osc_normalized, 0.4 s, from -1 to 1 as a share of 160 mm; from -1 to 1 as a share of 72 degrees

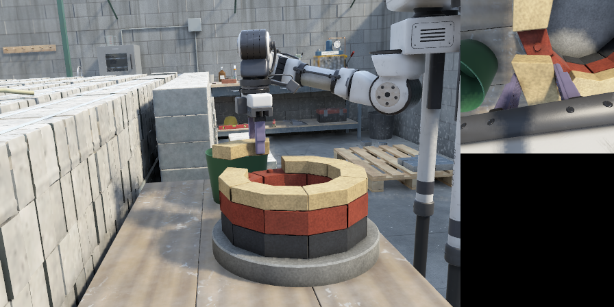R 577 209 194, 1 0 -100, -35 94 0, 50. Base. Camera 455 1151 389, 19 -96 -22, -98 -18 -5

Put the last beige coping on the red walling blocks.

[-0.099, -0.032, -0.003, 0.000, -0.002, 0.065, 0.32, 0.000, 0.000, 0.000]
